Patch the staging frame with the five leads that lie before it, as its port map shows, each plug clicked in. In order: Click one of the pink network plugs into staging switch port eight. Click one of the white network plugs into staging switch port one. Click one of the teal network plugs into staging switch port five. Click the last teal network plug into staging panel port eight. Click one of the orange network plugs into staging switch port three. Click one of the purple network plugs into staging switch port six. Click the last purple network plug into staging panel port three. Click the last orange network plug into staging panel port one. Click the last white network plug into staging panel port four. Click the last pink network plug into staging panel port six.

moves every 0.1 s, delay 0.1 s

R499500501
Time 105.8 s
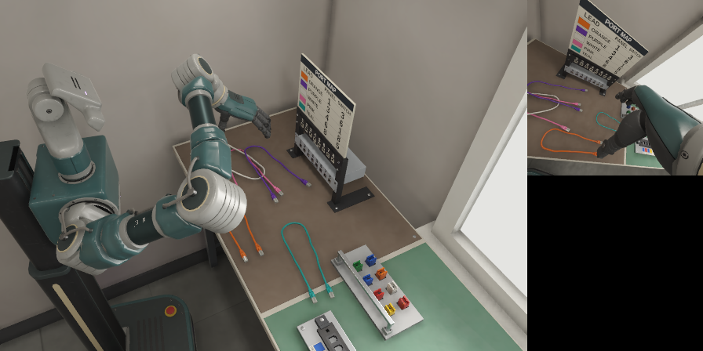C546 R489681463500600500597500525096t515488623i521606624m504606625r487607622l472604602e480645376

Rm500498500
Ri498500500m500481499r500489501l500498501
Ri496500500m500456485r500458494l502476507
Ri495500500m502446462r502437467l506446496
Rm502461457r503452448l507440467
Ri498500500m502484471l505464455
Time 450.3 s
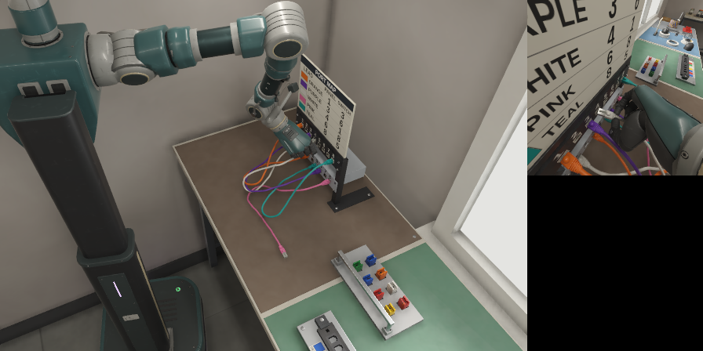C546 R536730501534588533563505422000t516537606i519555608m507546562r490544555l478542551e512616472

R498493502501506500500
R498493502500506501500
R499492503500505501500
R499493503500504501500
R499500499500499500500
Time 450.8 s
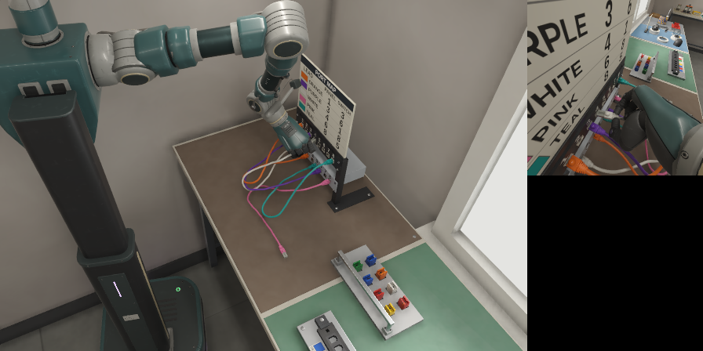C546 R535728501536589530555506417000t516538606i519555609m507546563r490544555l478542551e512614471

R499502498500498499500
R499501499
hold
hold
hold
hold
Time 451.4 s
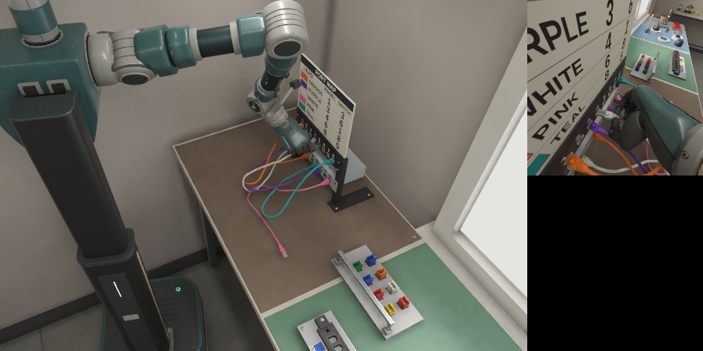C546 R535728501535588531556506418000t516538606i519555609m507546563r490544555l478542551e512615471

R499498499
R499497499499501500500t503517490i504482488m500500499
R498497500499502500500t503513493i503486491r500500499l500500499
R498496501500502501500t502510495i502489493
R498496501501502501500t503512494i503487492
R499497503501503501500r500500501l501500501
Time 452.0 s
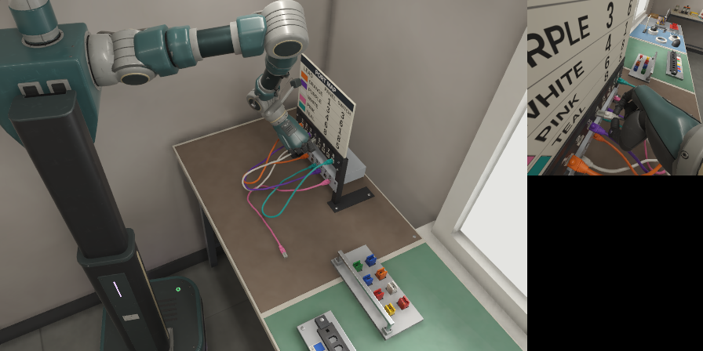C546 R535727501535589529555506416000t517537606i520555610m507546562r490543555l478542550e512614471

R499498504501503501500t502514492i500485490m500500501
R499499503502503501500t502511494i503488492
R500499502502502501500
R500499503501501501500t502513493i503486491
R501499503501501501500t503515491i504484489
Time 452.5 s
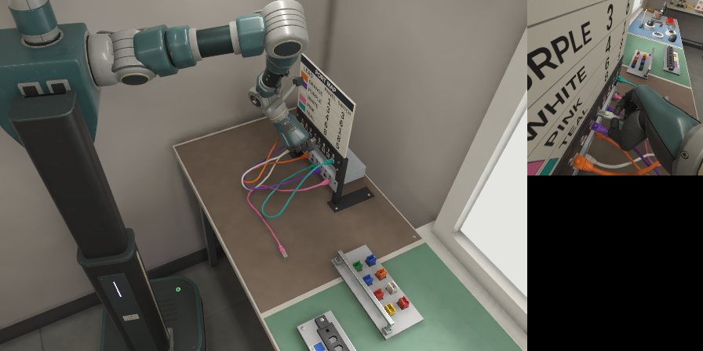C546 R535727502534589530550509414000t517537607i518555610m507546563r490543556l478542551e512614471

R502499504502502501500t503517489i504482487
Rt503519488i504481486
Rt504521486i505479484
Rt504522485i505478483
hold
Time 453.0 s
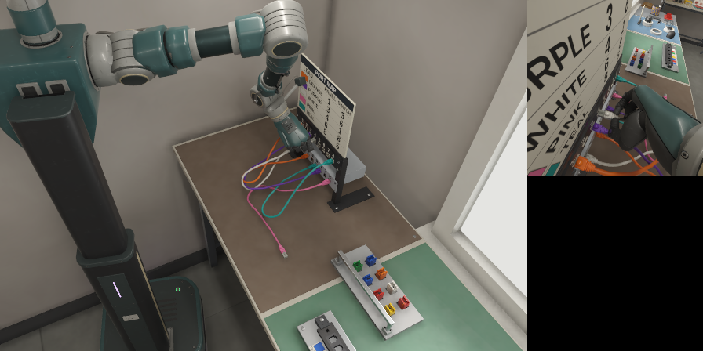C546 R535727502534589530548511413000t517537607i519556610m507546563r490543556l478542551e512614470

hold
R501499503498499499500
R500499502497499498500
R499500502495499497500
R499500502495499497500
hold
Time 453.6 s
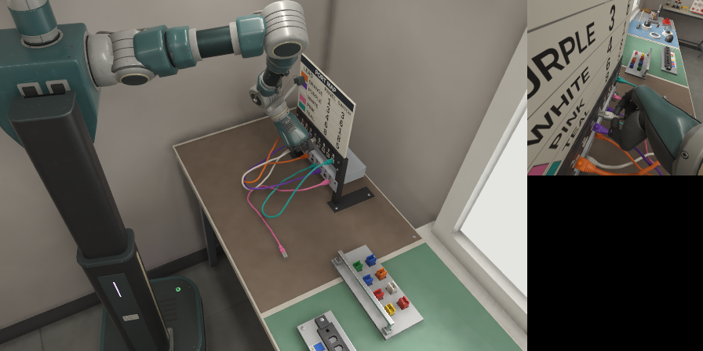C546 R536727502536590526548506413000t517538606i518556610m507546563r490543556l478542551e512615472

R500500502
R501500502
R501500503
hold
hold
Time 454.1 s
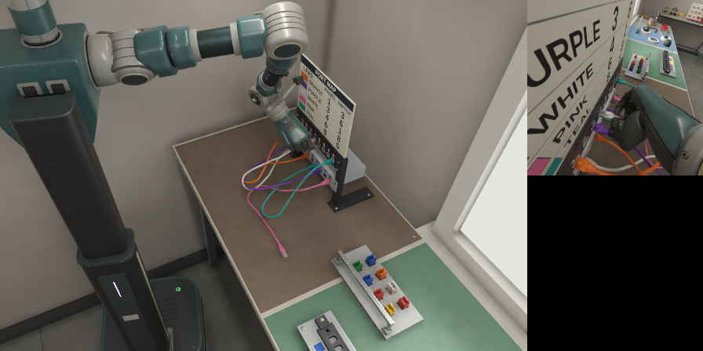C546 R536727502537590524549504413000t517538606i518556610m507546563r490543556l478542551e512616472

hold
R501499503502500502500t504520487i505479484
R501499503504500504500t503517489i504482487
R501499503506500505500t503515491i504484489
R501499504508500505500t502514492i503485490
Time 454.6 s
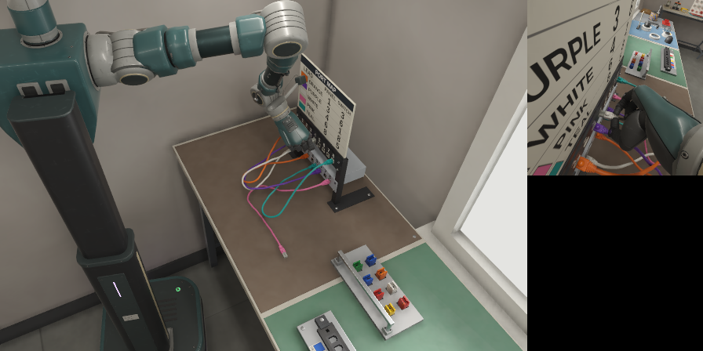C546 R536727503533590527548508413000t517537607i518556610m507546563r490543556l478542551e512614471

R502499504510501505500t502513493i503486491
R503499505510501504500t502512493i503487491
R504499505t502511494i502487492
R505500506503500499500i503487492
R505500506i502487492
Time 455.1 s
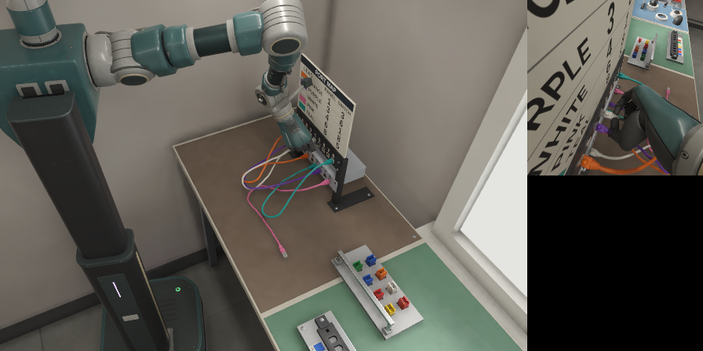C546 R536727504528588538546522414000t517537607i520556610m507546563r490543556l478542551e512611468

R504499505t501511494i501488493
hold
hold
R506499504t502515491i502483489m500499501r500499501l500499501
R507499505t503522485i503478483
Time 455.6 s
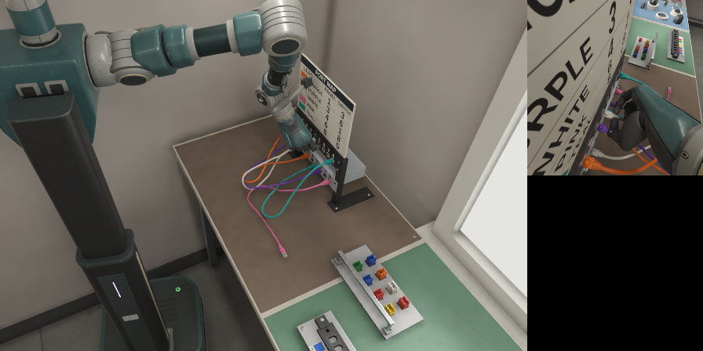C546 R536727504529588538545523414000t518537607i520556610m507545563r490543556l478542551e512611468

R508499506i504477483
R509500506m500500499r500501499
R510500507l501501499
R511500507
R511500508
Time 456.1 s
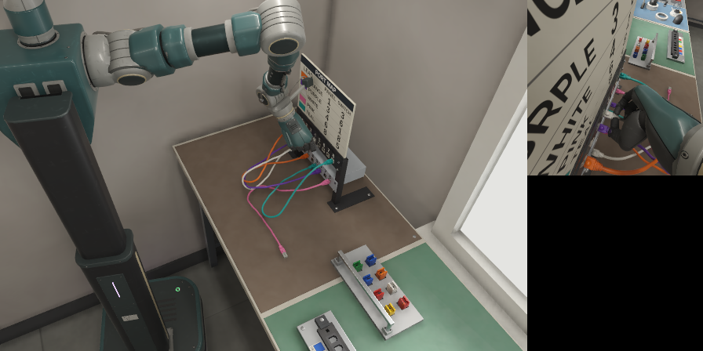C546 R537727504529588538545522414000t517538606i518556609m507545563r490543556l478542551e512611469

hold
hold
R512500508
R513500508
R515500508
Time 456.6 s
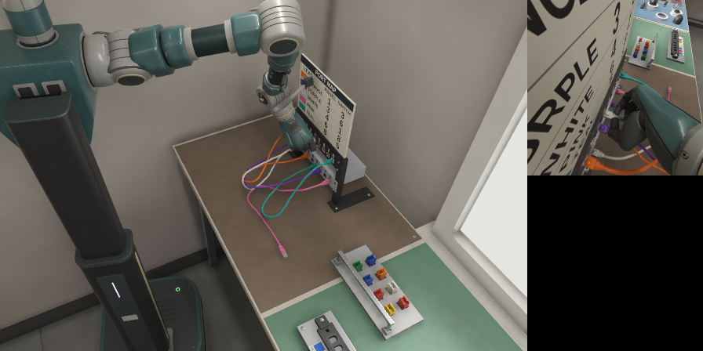C546 R537727504529588538545523414000t517537606i518556609m507545563r490543556l478542551e512612469

R516501509
hold
hold
R513500508
R511500506
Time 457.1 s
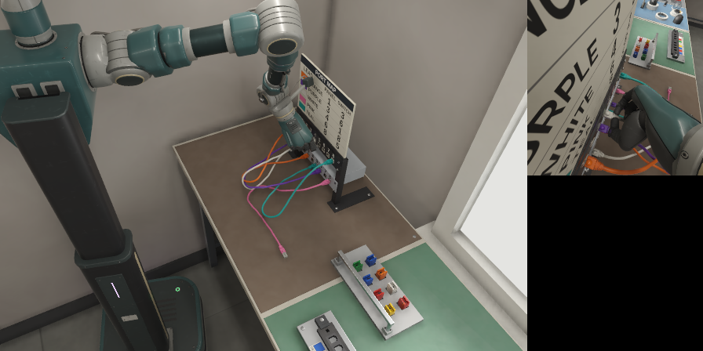C546 R537727504529588538545523414000t517537606i518556609m507545563r490543556l478542551e512612469

R508500505
R505500503
R503500502
R500500501
R498500499
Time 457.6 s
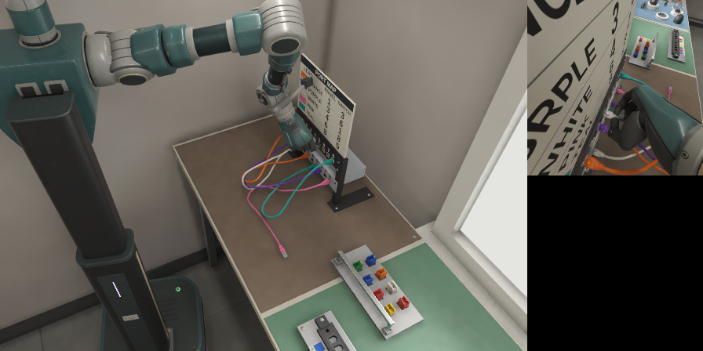C546 R537727504529588538545523414000t517537606i518556609m507545563r490543556l478542551e512611469

R495500498
hold
hold
hold
R498499499500500499500
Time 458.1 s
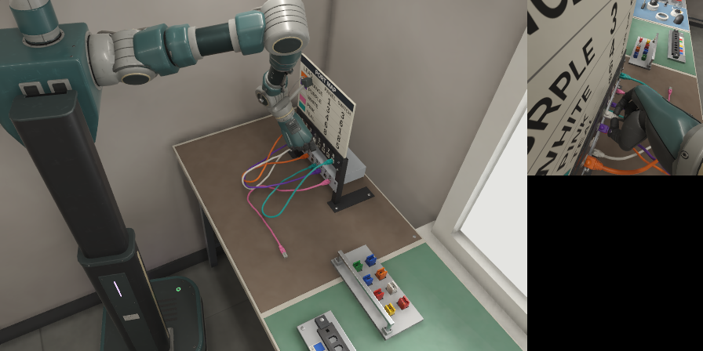C546 R537727504530587539546522414000t517537606i518556609m507545563r490543556l478542551e512610468

hold
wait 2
Rt502514492i503485490
Rt500503499i500497499
Rt500499500i500501500
Rt500498500i500502500
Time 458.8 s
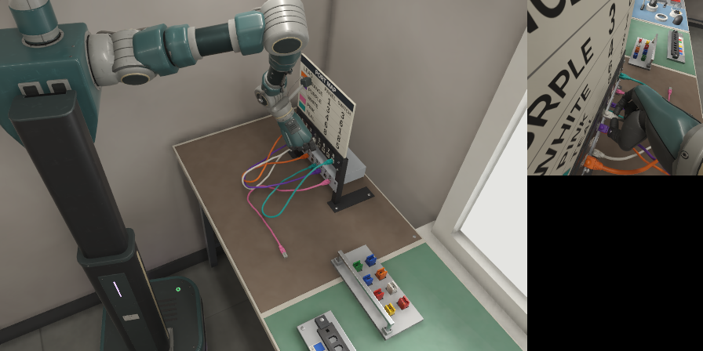C546 R537727504531587538546522414000t518536607i518556610m507545563r490543556l478542551e512611468

R498499499500500501500t500498499
Rt500498500i500503500
Rt500494500i499507499m500499503r500498502l500499502
Rt500495500m500499507r500499503l500499503
Rt500497500i500503498m500498507r500498507l501498506
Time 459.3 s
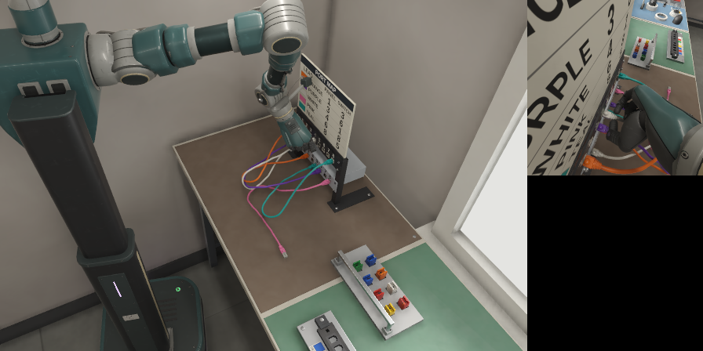C546 R536727504530588538545522414007t518531607i518562609m507544564r490542557l478541552e512610468

R499500500i500500499m499500506r500500505l500499504
R497497499m499500505r500500502l500500503
R493490496500499501500r500500502l500500502
R487484493500501500500t500501500
R478482488498505499500r500500502
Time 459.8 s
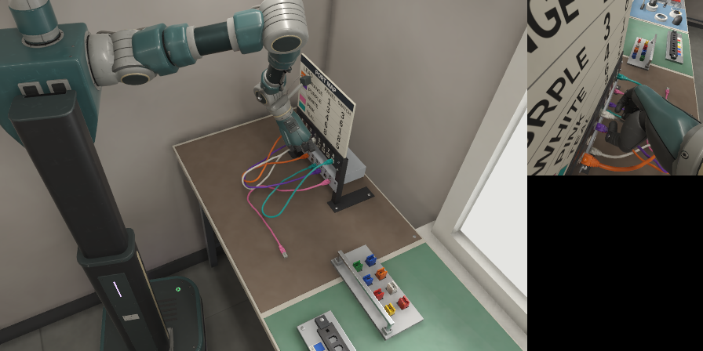C546 R535724503529588538546523414009t518530607i518564608m506543573r490541563l478540558e511609467

R471484486496510497500r500500502l500500501
R470490486494514496500
R472495488493516495500r500499501
R473497488491517495500l501499501
R473498487491518496500
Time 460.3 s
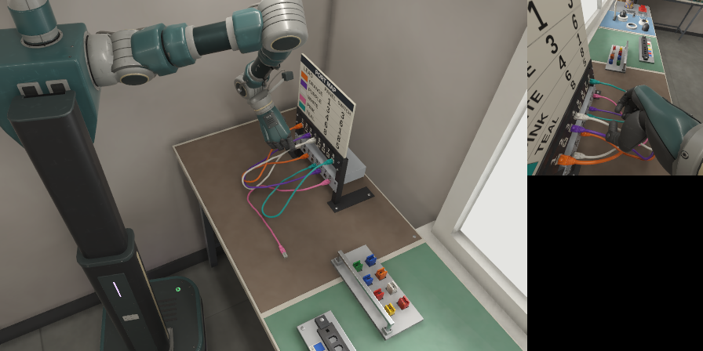C546 R522718496541588523528512405008t518531607i518564608m506543574r490541566l478540559e511608467

R475499485492518497500
R479502481494518497500
R484506477496519499500
R488509473497520500500
R492511470498520500500
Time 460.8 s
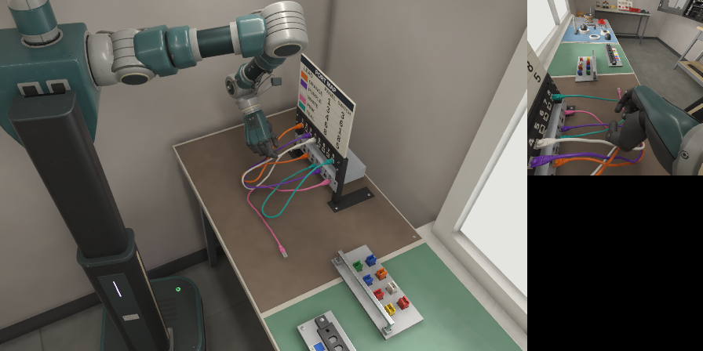C546 R512720485549587498495501400007t518531607i518564608m506543574r490540566l479539560e512615472

R493513469500519501500
R494513468500519501500
R494513468500520501500
R495513468500520501500e500501496
R495513469501519501500e500501496
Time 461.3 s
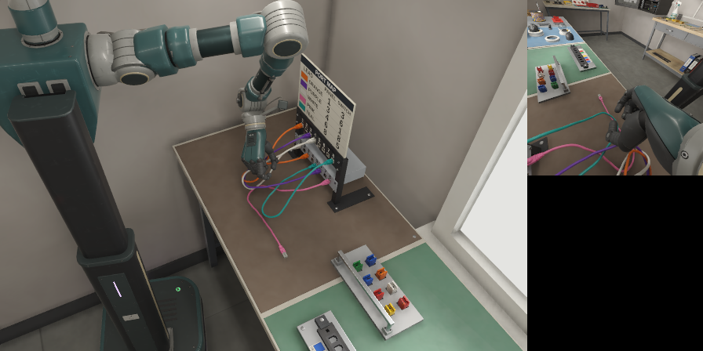C546 R509727468544588481460500408007t518531607i518564608m506543574r490540566l479539560e512615472

R495512469501519501500e500500497
R495514468500519501500e501502498
R497518467500519500500e501507502
R500524468501519500500
R505532468500518500500
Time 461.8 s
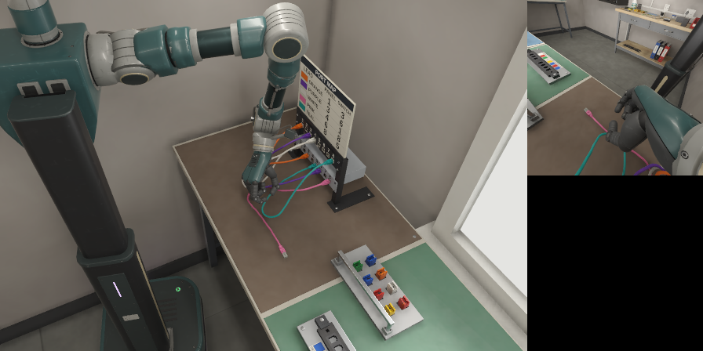C546 R507735451534588468432500427007t518531607i518564608m506543574r490540566l479539560e513616471

R510537471500516500500
R513540474501513499500
R513537478501510498500
R510532482500509499500
R507525485500507500500
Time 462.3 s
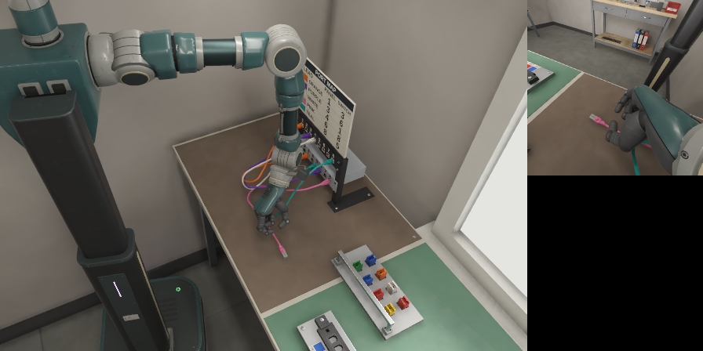C546 R512754437526588460415501447007t518531607i518564608m506543574r490540566l479539560e512632480

R504517490501505499500
R502511494501503499500
R500506497500502500500
R500503498
hold
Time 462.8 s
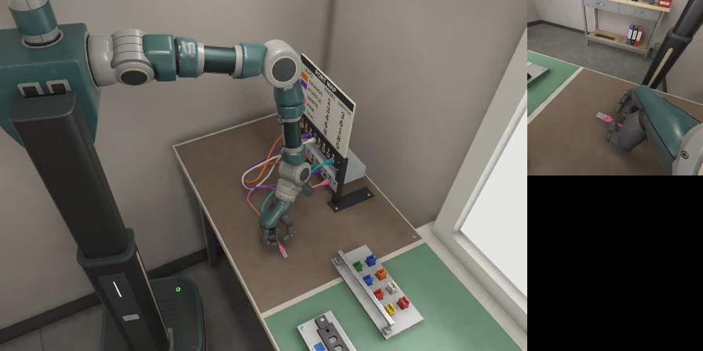C546 R514762432523588459412501453007t518531607i518564608m506543574r490540566l479539560e510643484

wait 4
R499499501
hold
R499499501
hold
hold
hold
R500500499500501500500
R501501497500501499500
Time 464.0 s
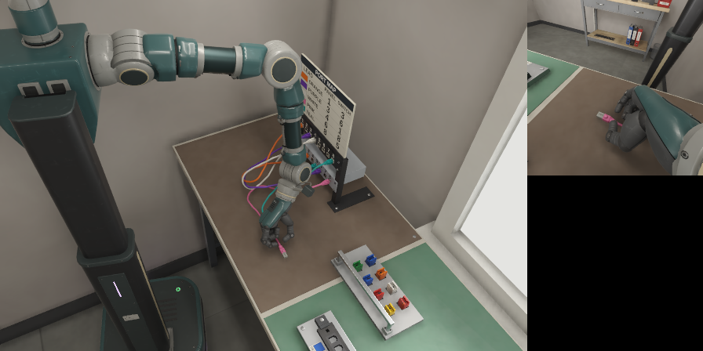C546 R514762432523588459412501453007t518531607i518564608m506543574r490540566l479539560e510643484

R501502496500501499500
R501502496
R501503496500501500500
R501503496499501499500
R500503497
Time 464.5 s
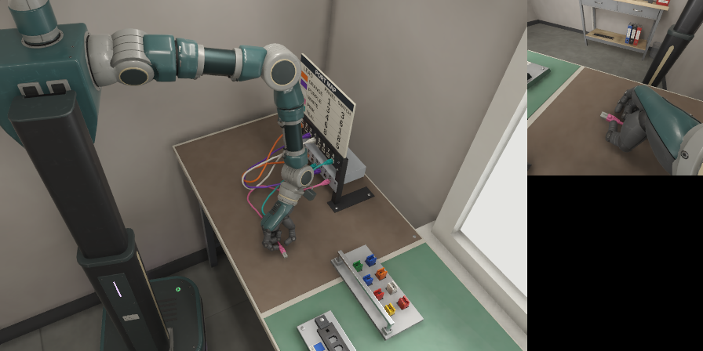C546 R516763430523588458411501455007t518531607i518564608m506543574r490540566l479539560e510645484

R499504498
R499505499
R499505499
R499504499
R499505500
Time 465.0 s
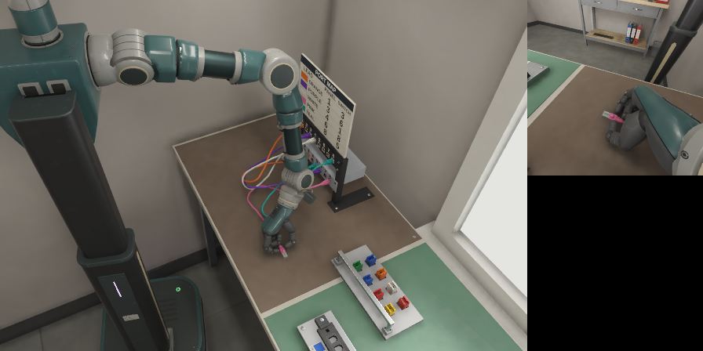C546 R516766429523587457410502456007t518531607i518564608m506543574r490540566l479539560e509648484

R499505501
R499505500
R500505500
R500499501
Ri499500501
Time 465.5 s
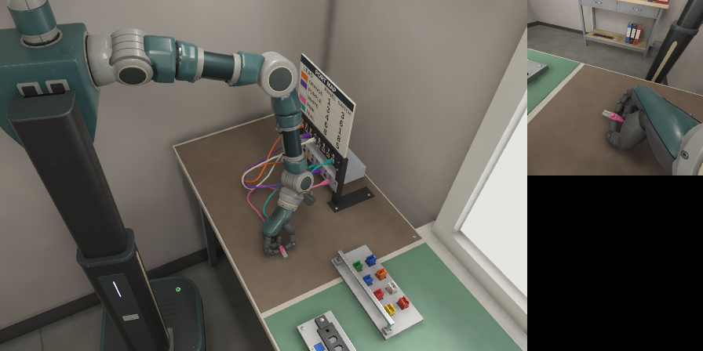C546 R516767429523587457410501456007t518531607i518563607m506543574r490540566l479539560e508651484

R500499500
hold
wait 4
Rt500505499i501495500
hold
Rt500504500i501495500
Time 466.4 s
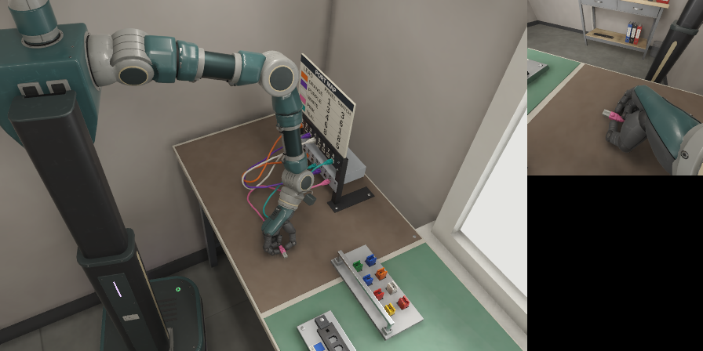C546 R516767429523587457410502455006t518532607i518562608m506543574r490540566l479539560e508650484

Rt500500499i500497498
R500500500t501509495i502490494m500501498r500500498l500500498
Rt502517489i503484489m501500497r500500497
R499500500t502519488i503482488m500500497r500500497l501500497
Rt502520488i503481488m500500497r500500497
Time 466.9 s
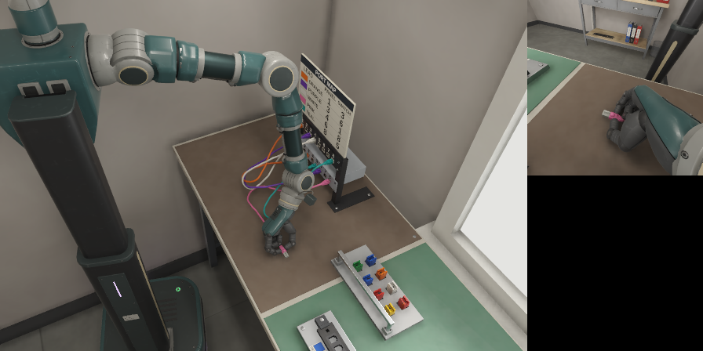C546 R517767429523587457410502455001t518535606i519559607m506544572r490540564l479539558e508650484

R499501499m500500497r500500497l501501497
Rm500500497r500500497
R499501500m500500497r500500497l500500498
Rm500500497r500501497l500500498
hold
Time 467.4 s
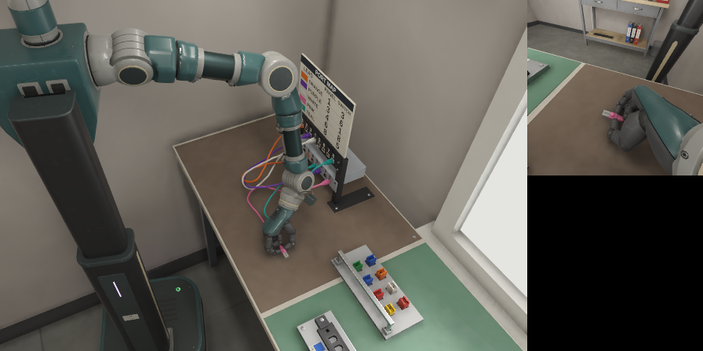C546 R516767429523587457410502455001t518535606i519559608m506543567r491540560l479540554e508651484

Rm500501497r499501498l500501498
hold
hold
R499498500m500501499r500501499l500501499
R499494500
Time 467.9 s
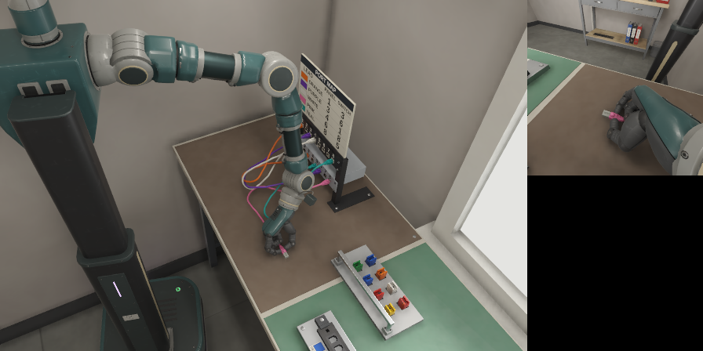C546 R516767429523587457410502455002t518535606i519559608m506545563r490542557l478541551e508650484

R499487499
R498482499
R496479498498495500500
R494480497496489499500
R492483497496484499500
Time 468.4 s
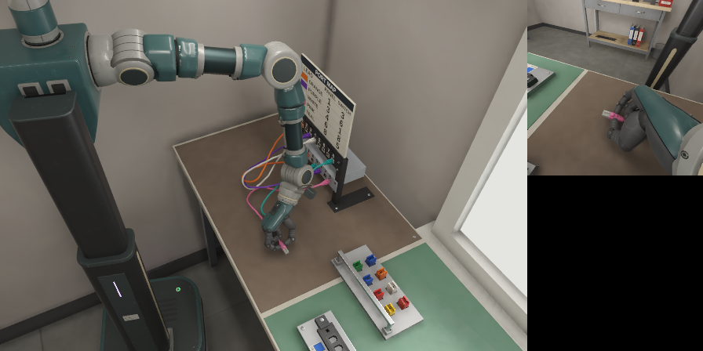C546 R516759428527586457414501449002t518535606i519559608m506545562r490542556l478542551e511641483

R491485496496482498500
R493484498496481498500
R496483501496481498500
R499480506496481498500
R502478510497481497500
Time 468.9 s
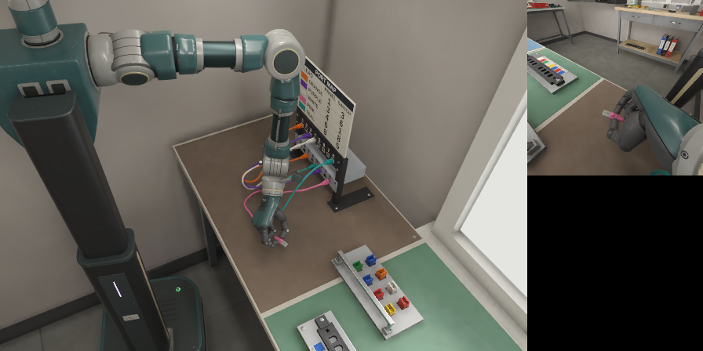C546 R514751428541583462433499426002t518535606i519559608m506545562r490542556l478542551e512635481

R505475514498481497500
R506474516499480498500
R507473517499480498500
R507473517499481497500e500480492
R508473517499481497500e499482494
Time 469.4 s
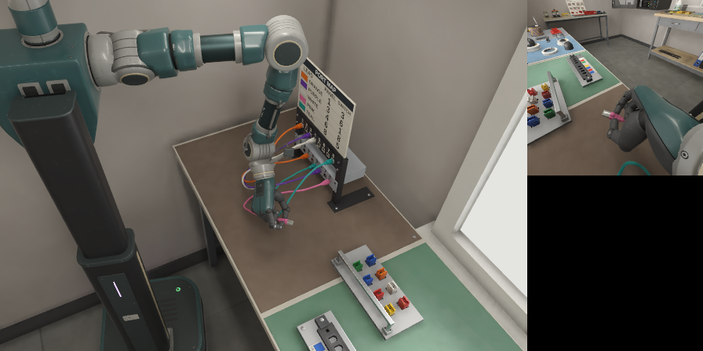C546 R518738437555580478463500407002t518535606i519559608m506545562r490542556l478542551e513624475

R508473516499480497500
R507474517499480497500
R507474517499481497500
R507476518499481498500
R508478520500481498500
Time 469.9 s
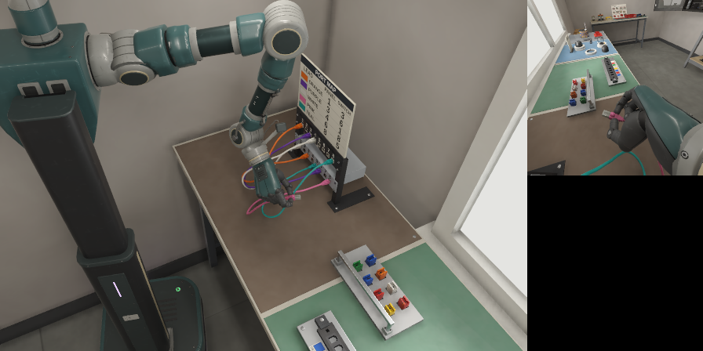C546 R523724447564577498497499400002t518535606i519559608m506545562r490542556l478542551e512614471

R508483524500480499500
R508488529500480499500
R509494534500480500500
R509497537500481501500
R509499539499481503500
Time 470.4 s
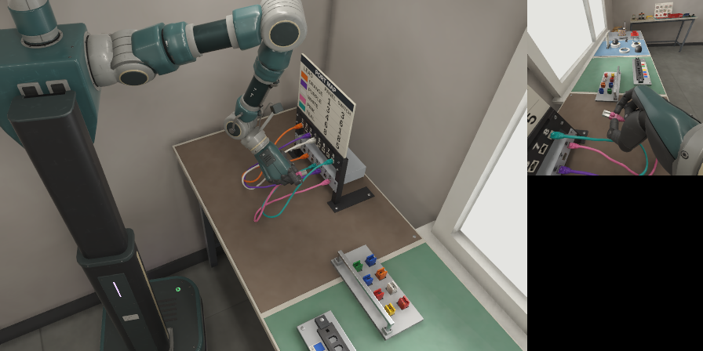C546 R528718465560577522535499406002t518535606i519559608m506545562r490542556l478542551e511608470

R509500539498482504500
R510503537496485508500
R510505534494490512500
R510507529492494514500
R510508524492496514500
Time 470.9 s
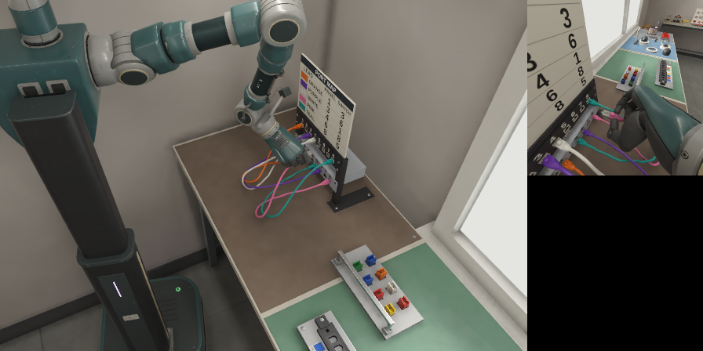C546 R532720482543586527555499416002t518535606i519559608m506545562r490542556l478542551e510605469

R513511520494498511500
R515513515497499506500
R513512510
R508508505
R504504502500500500500
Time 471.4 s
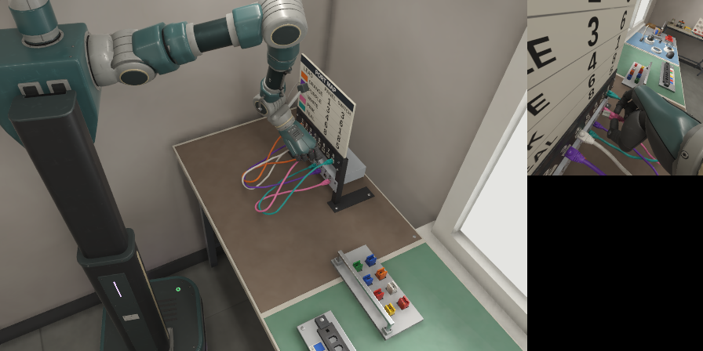C546 R539726490531593521557500418002t518535606i519559608m506545562r490542556l478542551e511607471

R502502501
hold
R500500500t504520487r500501500
hold
hold
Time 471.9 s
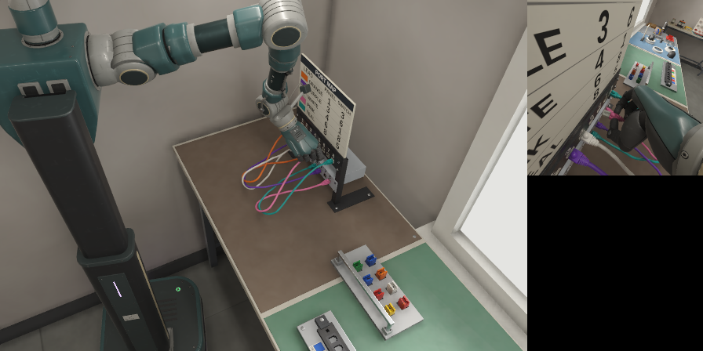C546 R540727491531593521557500418002t518535606i519559608m506545562r490543556l478542551e511609472

hold
hold
hold
R498499498
hold
hold
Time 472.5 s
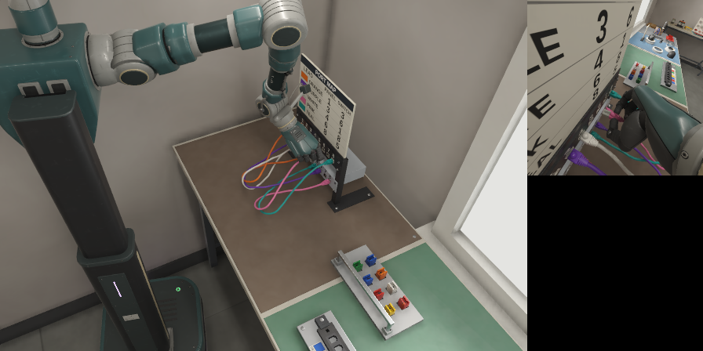C546 R540727490531593521557500418002t519535606i519559608m506545562r490543556l478542551e511609472

R499500500
hold
R499500500499500500500
R501499501497498500500
R502499502496496501500
R503499503495495501500
R503499503495495501500
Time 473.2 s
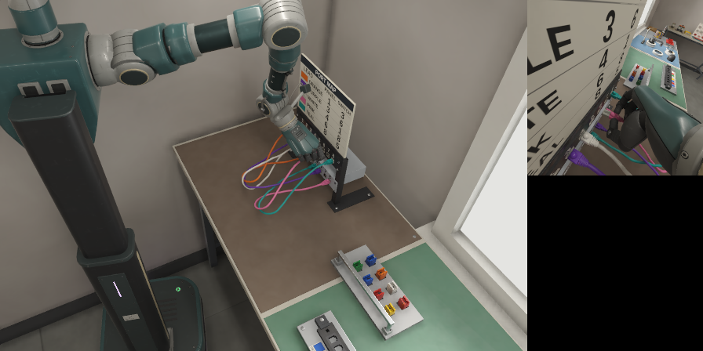C546 R541727491530594519559497420002t519535606i519559608m506545562r490543556l478542551e511609472

R502499503
R501499502
R500499500
R500498498
R501497498
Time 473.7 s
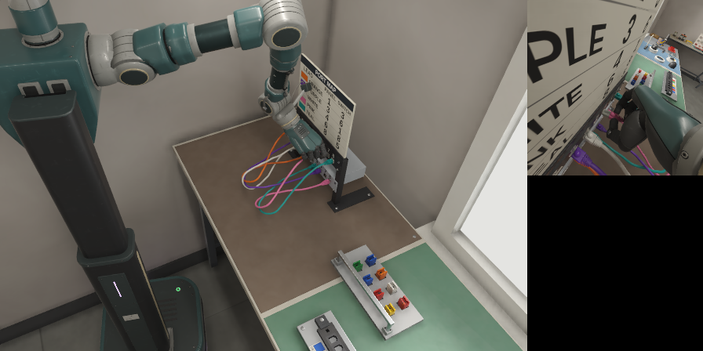C546 R542727492528595516563494422002t519535606i519559608m506545562r490543556l478542551e511609473

R500497498
R499499499501502498500
R499500500502504497500
R499501501502505496500
R499500501502505495500
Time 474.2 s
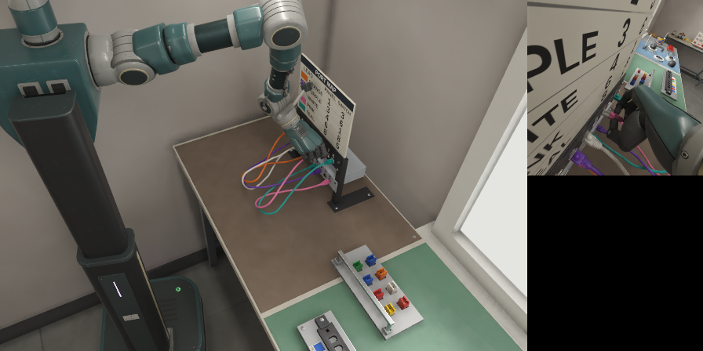C546 R542726492530594516561494421002t518535606i519559608m506545562r490543556l478542551e511609473

R499501501503506494500
R499502502503506494500
R500502502
R500501502501502499500
R501500501
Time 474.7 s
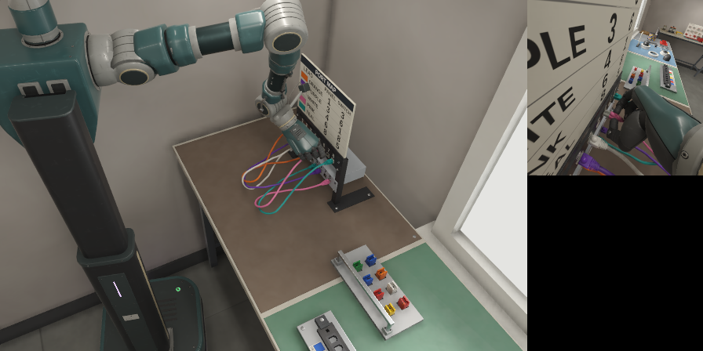C546 R543727493540590517553493415002t519535606i519559608m506545562r490543556l478542551e512613474

R502500501
R503500502
R503500502
R503500502501499499500
R503500501501499498500
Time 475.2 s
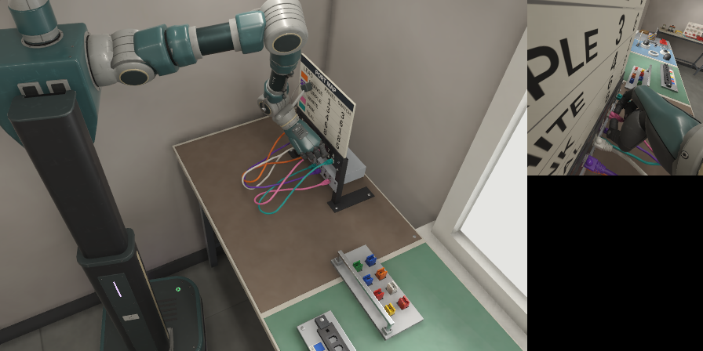C546 R545727494540590517552493415002t519535606i519559608m506545562r490543556l478542551e512613474

R502500501501500498500
hold
hold
R504500502
R506500503
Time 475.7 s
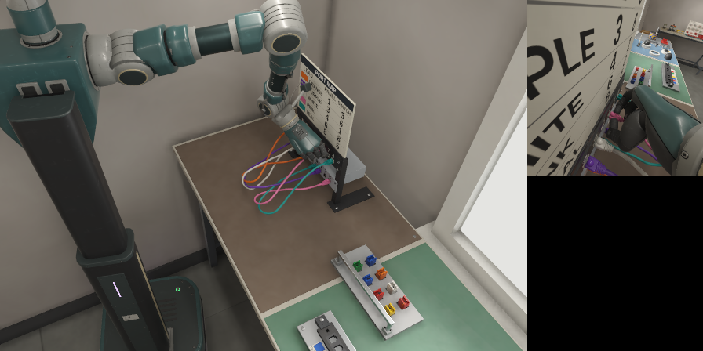C546 R545727494542589519552493415002t518535606i518559608m506545562r490543556l478542551e512614475

R507499504
R509499505
R510500506
R508500505
hold
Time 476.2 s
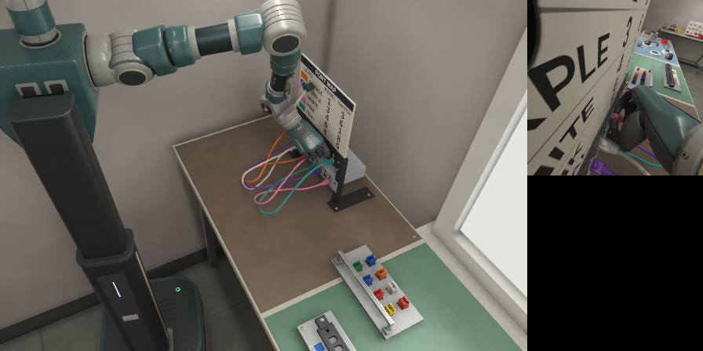C546 R547728495541589518552493415002t518535606i518559608m506545562r490543556l478542551e512614475

hold
hold
hold
hold
hold
R503499502
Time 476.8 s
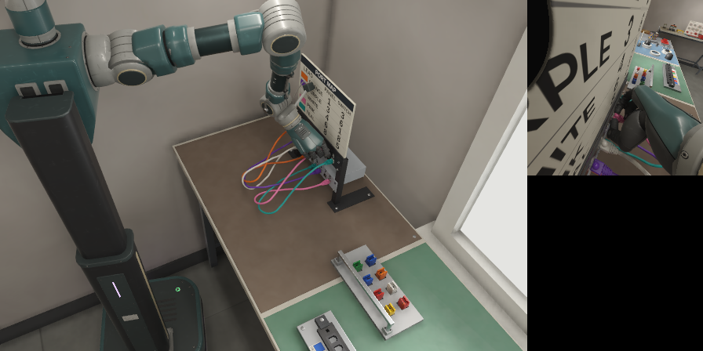C546 R547728495542589518552493415002t518535606i518558607m506545562r490543556l478542551e512615475

R500499500t502515491i503485491
Rt501505497i501494497
R500498501t500499500i499500500
R500498501t500499500i500501500
Rt500498500i500502500
